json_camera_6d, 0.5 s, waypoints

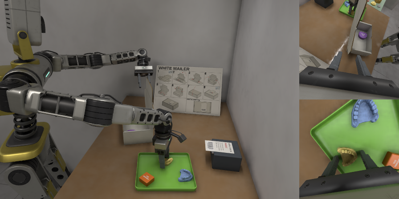R 65 262 933, 7 92 39, -31 39 -87, 66. L -29 -83 1280, 8 95 -30, -99 4 -16, 43. Base. Camera 641, -1 -91 -41
{"right": {"position": [0.065, 0.262, 0.933], "rotation": [0.949, 0.059, -0.311, -0.309, 0.391, -0.867], "gripper": 0.066}, "left": {"position": [-0.029, -0.083, 1.280], "rotation": [0.136, -0.309, -0.941, -0.987, 0.038, -0.155], "gripper": 0.043}, "base": [0.000, 0.000, 0.000]}

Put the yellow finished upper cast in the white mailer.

{"right": {"position": [0.065, 0.264, 0.934], "rotation": [0.948, 0.058, -0.311, -0.309, 0.392, -0.867], "gripper": 0.061}, "left": {"position": [-0.030, -0.083, 1.280], "rotation": [0.136, -0.309, -0.941, -0.987, 0.038, -0.155], "gripper": 0.043}, "base": [0.000, 0.000, 0.000]}
